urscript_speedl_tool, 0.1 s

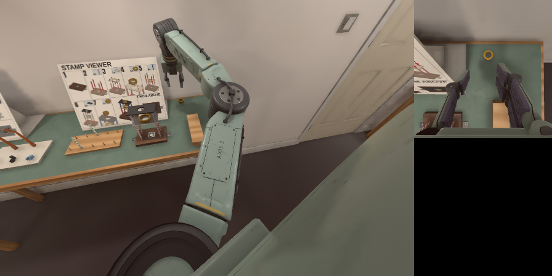R -162 350 698, -9 92 37, 98 1 22, 50. Base. Camera 514, 0 74 68, 100 0 0

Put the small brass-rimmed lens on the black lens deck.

speedl(in_tool([-0.022, 0.040, 0.213, 0.01, -0.37, -0.01]), a=5)
rq_move(149)
set_base([0.000, 0.000, 0.00])
